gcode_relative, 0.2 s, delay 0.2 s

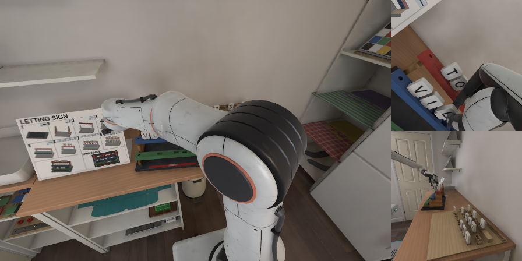R 607 167 190, 11 -42 -90, 98 -13 17, 0, tips 22 51 176, 23 80 178, 9 64 92, -14 60 82, -30 58 74. Base. Camera 23 138 677, 73 -18 -66, -23 -97 0

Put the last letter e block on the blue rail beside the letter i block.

G91 G1 X0.0 Y-0.7 Z0.1 A0.0 B0.0 C0.0 S0.1
